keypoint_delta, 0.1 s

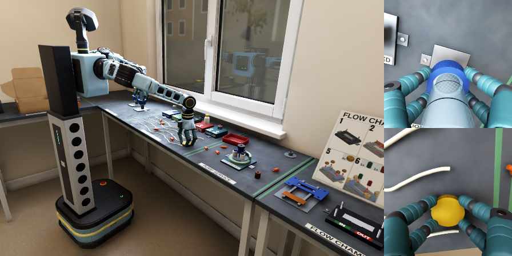R -12 490 1105, 0 100 0, 54 0 -84, 28, tips 19 -22 130, 19 22 130, -19 22 131, -19 -22 131. L -374 426 1748, 0 100 -1, 83 0 -56, 42, tips 19 28 130, 19 -29 131, -19 -28 130, -19 27 130. Base. Camera 505, 1 35 94, 100 -3 0

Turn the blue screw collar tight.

R500500500508500488492500514t499521492i503467484m503466483r503533483 L500500502467499491537499510t499479493i500534486m500533486r500466486 B500500500
